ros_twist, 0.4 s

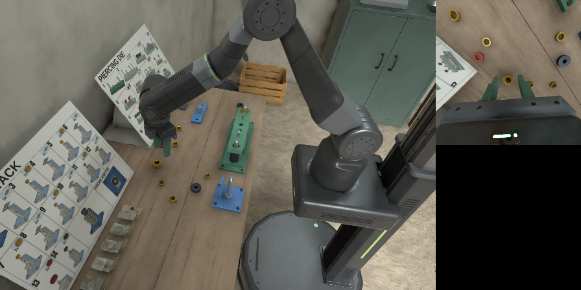R 613 8 75, -1 -1 -100, -76 65 0, 42. Base. Camera 381 665 775, 6 -71 -70, -99 -14 6

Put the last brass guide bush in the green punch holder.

twist: {linear: {x: 0.033, y: 0.033, z: -0.061}, angular: {x: 0.00, y: 0.00, z: 0.00}}
gripper: {position: 0.042}
cmd_vel: {linear: {x: 0.000, y: 0.000}, angular: {z: 0.000}}
